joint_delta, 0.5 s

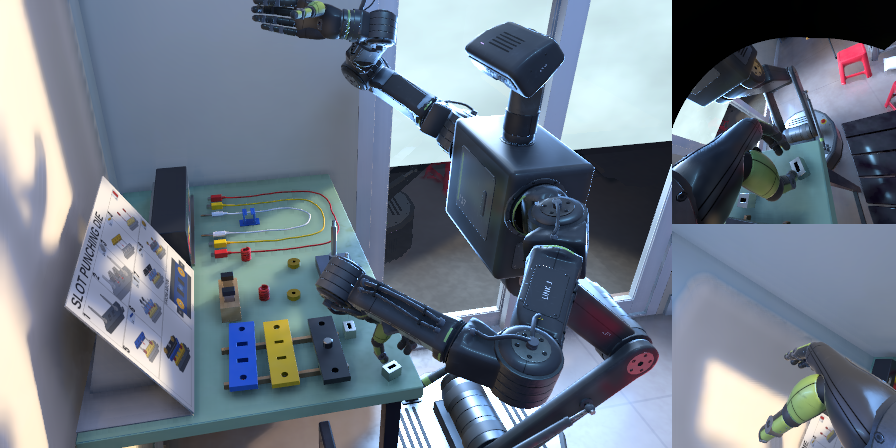R joints 115 52 -60 122 -144 89 -24, 468 -206 564, 85 51 17, 51 -86 2, 96, tips 15 -12 123, 21 106 124, 4 106 125, -13 107 122, -28 104 102. L joints 76 56 -73 105 120 -108 -102, 339 247 56, -1 0 -100, 92 38 -1, 32, tips 16 -26 123, 23 -73 125, 6 -72 124, -10 -40 65, -21 -39 59. Torso joints 303. Camera 608 1001 815, -18 -83 -52, -98 21 0

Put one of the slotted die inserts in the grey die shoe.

L468499491496467524477512t499509501i500496500m500496501r500500501l500500501
